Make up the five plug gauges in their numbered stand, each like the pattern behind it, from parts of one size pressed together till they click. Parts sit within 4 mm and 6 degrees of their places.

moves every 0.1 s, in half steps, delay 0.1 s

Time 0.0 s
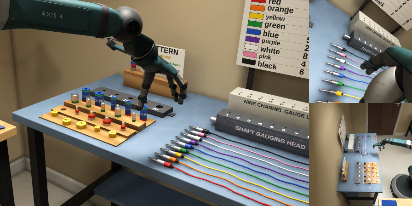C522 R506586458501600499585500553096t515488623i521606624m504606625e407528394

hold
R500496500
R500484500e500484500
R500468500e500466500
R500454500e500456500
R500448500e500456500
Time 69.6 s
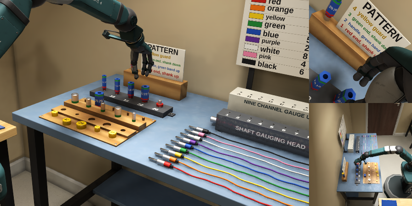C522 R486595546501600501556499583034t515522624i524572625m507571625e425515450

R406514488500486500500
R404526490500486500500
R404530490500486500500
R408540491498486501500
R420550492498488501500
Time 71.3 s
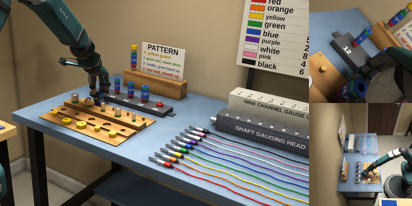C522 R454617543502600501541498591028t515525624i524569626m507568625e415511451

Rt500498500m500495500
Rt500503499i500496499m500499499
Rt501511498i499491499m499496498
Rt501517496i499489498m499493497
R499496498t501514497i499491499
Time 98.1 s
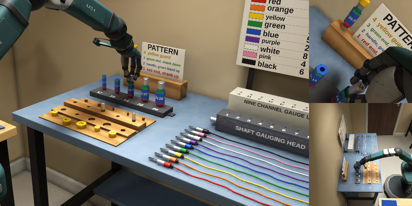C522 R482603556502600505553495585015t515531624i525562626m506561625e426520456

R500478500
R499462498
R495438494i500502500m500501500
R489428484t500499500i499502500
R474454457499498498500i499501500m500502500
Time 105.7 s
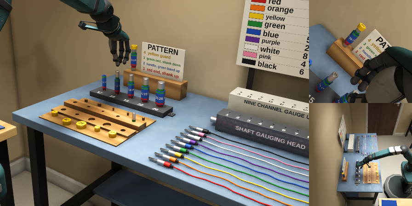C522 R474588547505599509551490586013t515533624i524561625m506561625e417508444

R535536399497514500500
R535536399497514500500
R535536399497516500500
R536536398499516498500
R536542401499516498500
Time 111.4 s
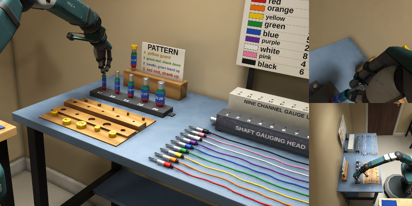C522 R454601573504600504533495594002t515538624i524555625m506555625e416523464

hold
Rt500507497i499495498m500497499
R500504500t500502499i500498499m500499499
R500502500t501499500i500501500m500501500
Rt501497500i500504500m500503500
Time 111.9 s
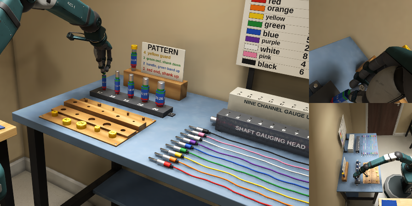C522 R454601573504600504533495594004t514537624i524555625m506556625e416523464

R500500500t500497500i500504500m500504500
hold
R500494500i500502500
R500482500498502501500t500499500i500502500
R500472500495502504500
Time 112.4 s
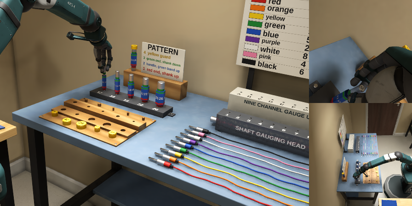C522 R454600573503600504533495594010t514534624i524559625m506560625e416523464

R502470499494502505500
R503474500495504504500
R501484502497502503500
R500494500
hold
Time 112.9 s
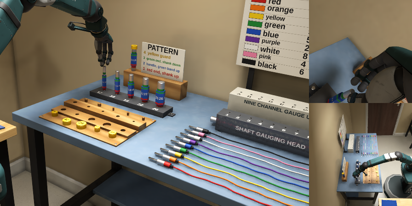C522 R454594573500600500535500594012t515533624i524560625m506560625e417523464

hold
Rt501504500i500496500m501496500
hold
Ri500496500m500495500
Rt500504500i500495500m500495500
Rm500495500
Rt500503500i500495500m500496500
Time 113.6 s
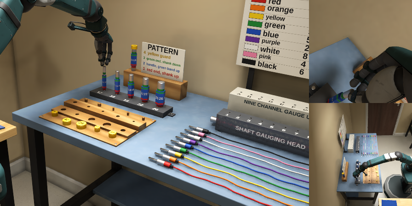C522 R454594573500600500535500594001t515538624i524555625m506554625e417523464

Rt500504500i500496500m500497500
hold
R501502502t500501500
R502504506t500506498i499496499m499496498
R504510507t501512496i498493498m499494497
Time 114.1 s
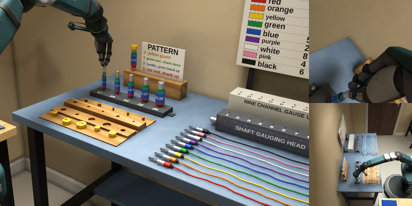C522 R454594573500600500535500594000t515541624i524551626m507551626e417524465

R503516503m499494497
R500520500t500503499i499498499m500499499
R499524498t501505498i499498498m500497499
R499526498
R499530498
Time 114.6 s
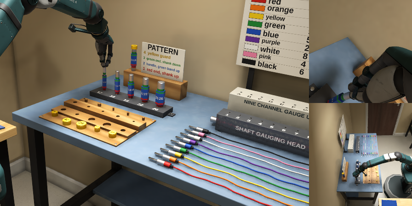C522 R455596574501600501535499594000t515541624i523548625m506548624e417524465

R499530498t501507498
hold
hold
Rt501510497i500499499m500498500
R498522501
R500514500t501509497i500501500m500499500
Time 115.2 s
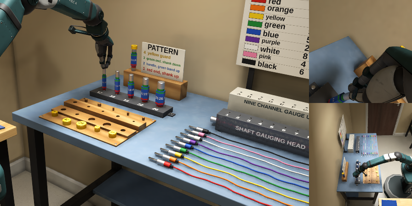C522 R455597574501600501535499594000t515540624i523547624m506547623e417525465

R500502500t501501499i501507501m500507501
R500490500t500492500i501514502m501514502
R499482498t500488500i501513500m500514501
R499480490i500509499m500512501
R501486473500502500500i500509499
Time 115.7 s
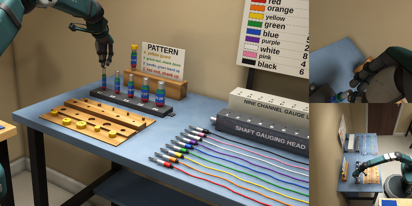C522 R455594573500600500535500594014t515531624i524559625m506562625e417523464

R504498449503504500500
R505512422502506499500
R506520405502506499500
R506528400502508499500
R508530398500508500500
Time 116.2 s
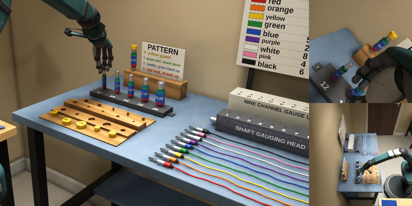C522 R456598552501600503540497591021t515529624i524565625m506565625e414510449

R508530398500508500500
R508532398500508500500
R508532398500510500500
R508530398500510500500
R509530397500510497500
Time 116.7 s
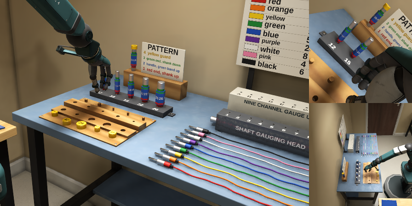C522 R457606525503600504549495587021t515529624i524565625m506565625e411501435

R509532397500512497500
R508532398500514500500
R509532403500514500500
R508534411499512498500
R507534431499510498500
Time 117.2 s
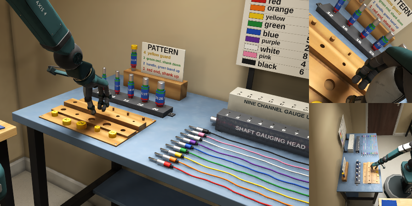C522 R459615498505600505558493581021t515529624i524565625m506565625e408498424

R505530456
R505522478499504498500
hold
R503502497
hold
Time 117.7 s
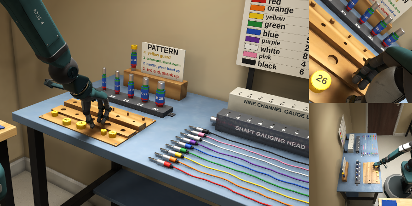C522 R459619492505600505561493579021t515529624i524565625m506565625e410498424

R502500499500500500500
R505492496
R509480492500502500500
R521472485500508500500
R536470472500512500500
R539480469500512500500
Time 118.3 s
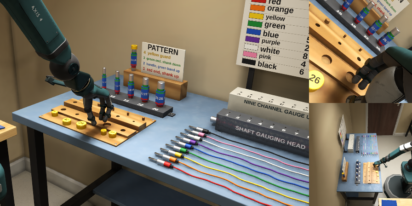C522 R463615490505600504564493577021t515529624i524565625m506565625e408496420

R530498477500510500500
R520508486
hold
hold
R500500497500500500500
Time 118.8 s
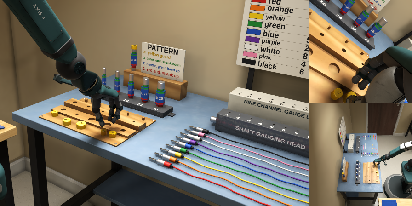C522 R468614486506600504568493573021t515529624i524565625m506565625e409496419

hold
hold
R492504507500498500500
R485508513500496500500
R485520510500496500500
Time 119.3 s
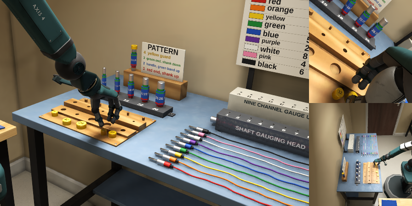C522 R467615487506600504567493574021t515529624i524565625m506565625e409497420

R490530506500496500500
R495522504
hold
hold
R496508498
